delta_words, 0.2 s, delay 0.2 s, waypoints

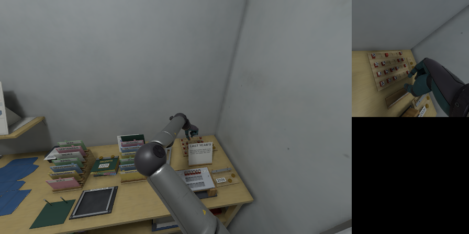R 107 586 642, 8 99 -8, 68 1 73, 10, tips 15 29 125, 15 64 126, 7 43 74, -10 40 66, -22 39 60. Base. Camera 785, 0 54 84, 100 0 0

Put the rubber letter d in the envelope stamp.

R right 8 down 54 away 44 tipnear 2 cw 20 tipright 1 open 1t500500500i500500500m500500500r500500500l500500500 B500500500
